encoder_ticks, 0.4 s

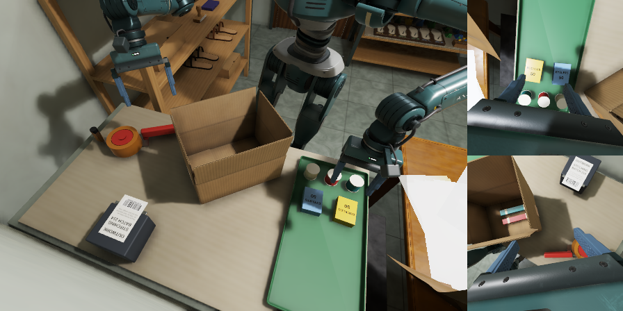R joints 73 18 -51 62 71 -89 -30, 628 -97 276, 18 36 -91, 90 -44 0, 110. L joints 106 80 -123 109 77 -64 51, 426 421 164, 21 6 -98, 32 -95 1, 75. Torso joints 471. Base. Camera 833 405 682, -42 -41 -81, -69 73 -1
2884,2253,1469,2748,2851,1030,1710,110,3257,2954,649,3292,2925,1314,2632,75,471,0,0,2048

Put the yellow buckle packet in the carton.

2884,2253,1469,2749,2851,1030,1710,110,3188,2963,627,3241,2897,1393,2638,75,471,0,0,2048
